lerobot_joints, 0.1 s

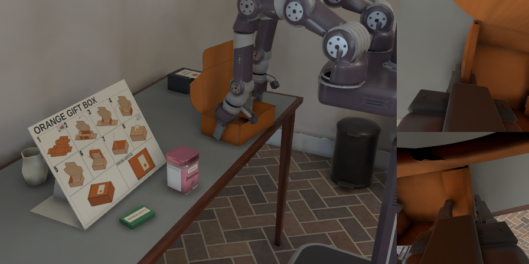R joints -13 62 6 101 21 6 0, 448 -90 826, 7 5 -100, -12 -99 -6, 56. L joints -9 62 19 99 1 -23 0, 481 120 801, 39 -6 -92, -15 -99 0, 14. Torso joints 786. Base. Camera -267 1573 1579, 45 -78 -43, -87 -50 0
{"right_j1.pos": -13.1, "right_j2.pos": 62.3, "right_j3.pos": 6.3, "right_j4.pos": 101.5, "right_j5.pos": 20.5, "right_j6.pos": 5.6, "right_j7.pos": -0.1, "right_grip.pos": 59, "left_j1.pos": -9.4, "left_j2.pos": 61.6, "left_j3.pos": 18.6, "left_j4.pos": 99.5, "left_j5.pos": 0.5, "left_j6.pos": -22.7, "left_j7.pos": 0.4, "left_grip.pos": 15, "t1.pos": 786.0, "forward.pos": 0.0, "left.pos": 0.0, "turn_left.pos": 0.0}

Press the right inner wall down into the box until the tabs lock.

{"right_j1.pos": -13.6, "right_j2.pos": 67.1, "right_j3.pos": 1.5, "right_j4.pos": 102.9, "right_j5.pos": -10.1, "right_j6.pos": 3.7, "right_j7.pos": 31.2, "right_grip.pos": 59, "left_j1.pos": -9.3, "left_j2.pos": 63.4, "left_j3.pos": 19.3, "left_j4.pos": 98.3, "left_j5.pos": 0.5, "left_j6.pos": -25.8, "left_j7.pos": 0.3, "left_grip.pos": 11, "t1.pos": 785.1, "forward.pos": 0.0, "left.pos": 0.0, "turn_left.pos": 0.0}
